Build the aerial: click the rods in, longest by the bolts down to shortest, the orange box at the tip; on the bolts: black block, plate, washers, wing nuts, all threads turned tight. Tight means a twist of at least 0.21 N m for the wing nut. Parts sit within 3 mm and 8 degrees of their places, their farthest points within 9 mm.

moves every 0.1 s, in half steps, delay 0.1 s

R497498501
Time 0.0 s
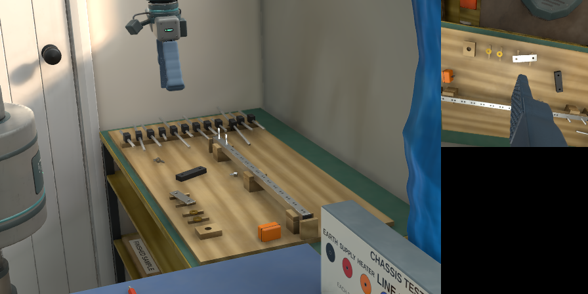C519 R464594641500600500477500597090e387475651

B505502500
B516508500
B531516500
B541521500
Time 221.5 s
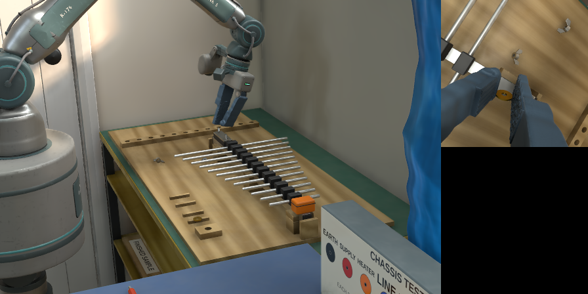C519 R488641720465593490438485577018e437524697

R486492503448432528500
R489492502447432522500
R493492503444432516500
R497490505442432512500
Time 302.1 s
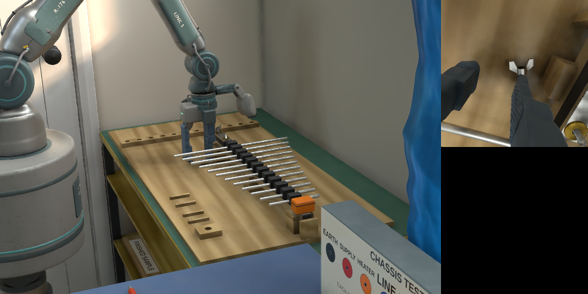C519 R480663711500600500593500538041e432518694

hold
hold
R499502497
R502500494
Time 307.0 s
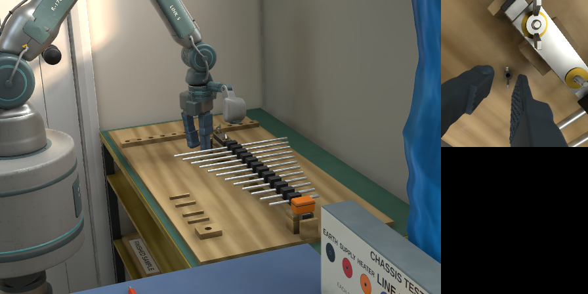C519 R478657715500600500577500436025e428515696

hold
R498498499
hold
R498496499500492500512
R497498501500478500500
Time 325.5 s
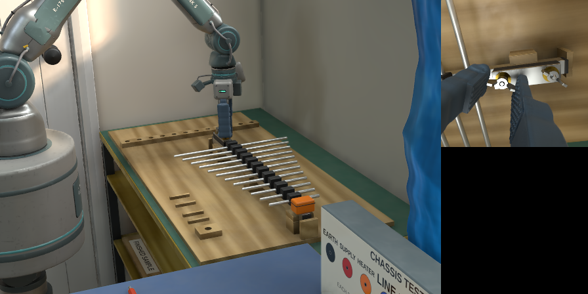C519 R494648719500600501517499598030e430517695

R509498489500620500500
R506498487501622498500
R504498486499620497500
R503498485498620499500
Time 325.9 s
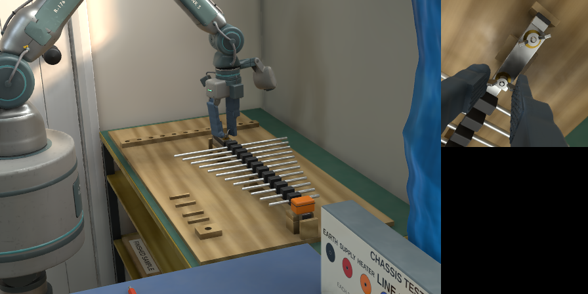C519 R496648717500600501585500553030e432518694

R498498484500620500500
R497498483500620500500
R493498486500620500500
R490498486500620500500
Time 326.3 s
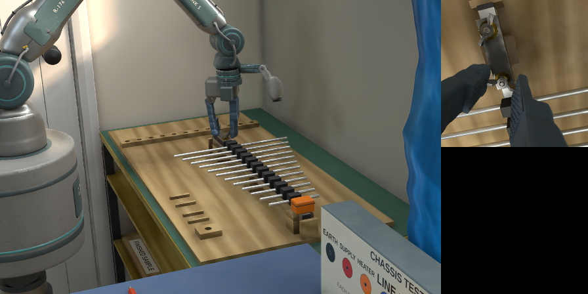C519 R497648714501600501596500473030e432517693

R491498489500610500500
R493498493500570500500
hold
hold
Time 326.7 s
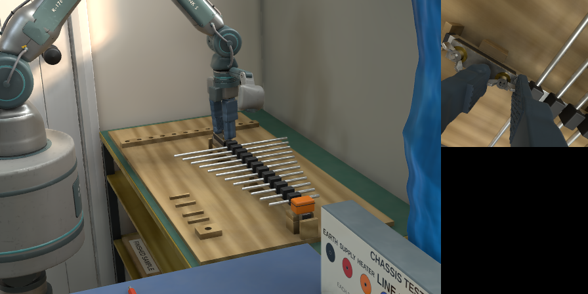C519 R495648712501600501555500417030e431516692

R498498499500500500510
R498498499500500500507
hold
hold
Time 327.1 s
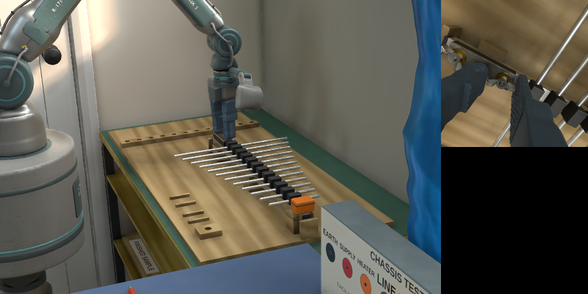C519 R495648712500600501554500416039e431516692

hold
R502496501498472499500
R507496504498428499500
R511498509500394500500
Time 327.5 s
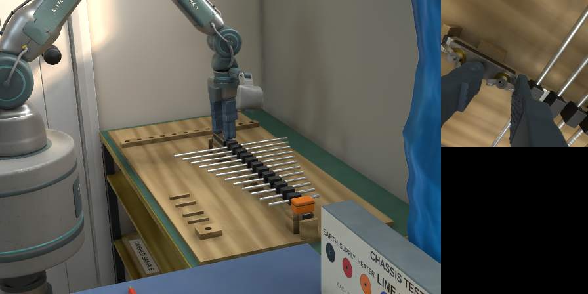C519 R495648712501600500558500419037e431516692

R508498513500384500500
R504498515500384500500
R499496516500384500500
R497498515500382500500
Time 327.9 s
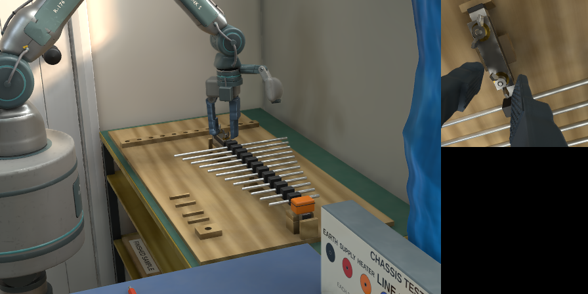C519 R497648715500600500598500482037e432518693

R495498516500382500500
R491498513500384500500
R488496511500384500500
R484496509500384500500
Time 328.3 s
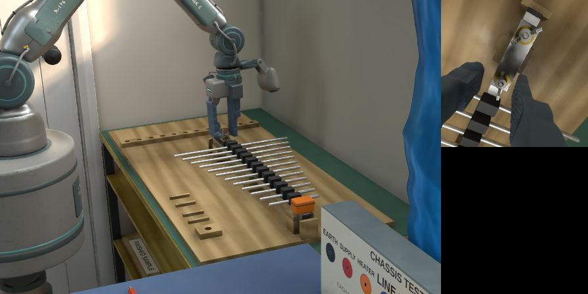C519 R497648717500600500586500551037e432518695

R484496506500384500500
R482498502500384500500
R481498500500382500500
R483498496500382500500
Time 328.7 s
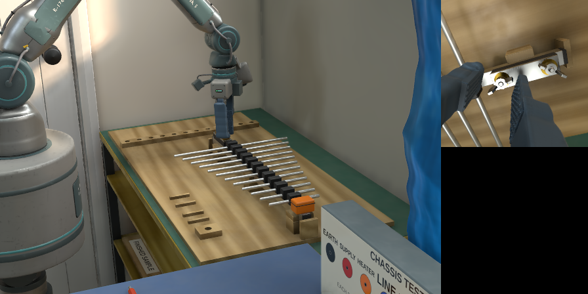C519 R494648719501600500513500599037e430517696

R484498492499384502484
R489498491499412502500
R494498494499456502500
R498498496502488501500
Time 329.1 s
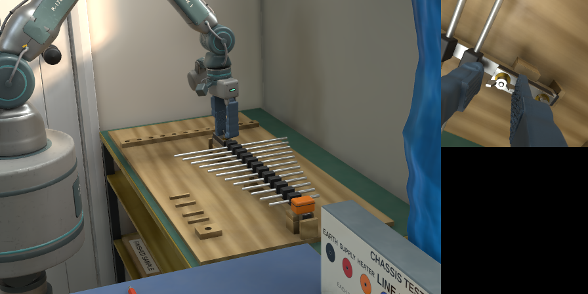C519 R491648719501600500441501581037e429515695

hold
R498498499500500500500
hold
R502498501500530500500
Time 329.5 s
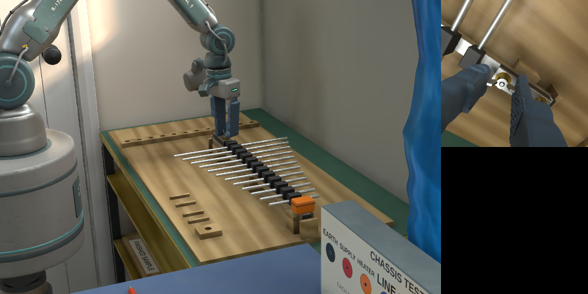C519 R491648718500600500437500578030e429515695

R506498502500572500500
R511498502500606500500
R513498502500616500500
R513498499501618498500
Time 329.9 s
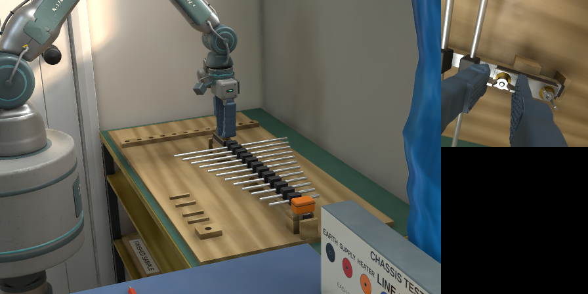C519 R492648719500600500473500596030e430516696

R512498496501616498500
R512498493501616498500
R511498491500616500500
R508498488500618500500
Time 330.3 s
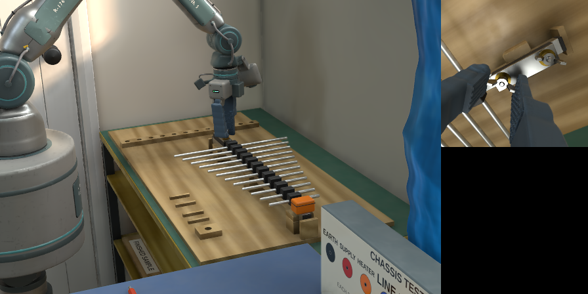C519 R495648718500600500552500586030e431517695

R506498487498618499500
R503498485499618497500
R501498484500616500500
R498498484500616500500
